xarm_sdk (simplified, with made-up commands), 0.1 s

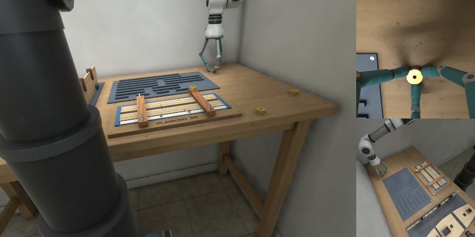R 598 -489 834, 0 0 -100, -51 -86 0, 20, tips 0 -18 199, 13 8 199, -13 8 199. Base. Camera -242 -130 1070, 86 -17 -49, -23 -97 -6
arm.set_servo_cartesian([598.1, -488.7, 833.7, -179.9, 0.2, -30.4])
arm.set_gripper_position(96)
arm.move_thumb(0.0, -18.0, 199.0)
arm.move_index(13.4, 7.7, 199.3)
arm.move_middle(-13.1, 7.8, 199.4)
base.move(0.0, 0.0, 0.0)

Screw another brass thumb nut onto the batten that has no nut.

arm.set_servo_cartesian([597.7, -488.7, 835.7, -179.9, 0.2, -30.4])
arm.set_gripper_position(23)
arm.move_thumb(0.0, -7.5, 195.3)
arm.move_index(-1.2, -1.1, 193.5)
arm.move_middle(2.0, -1.1, 193.6)
base.move(0.0, 0.1, 0.0)
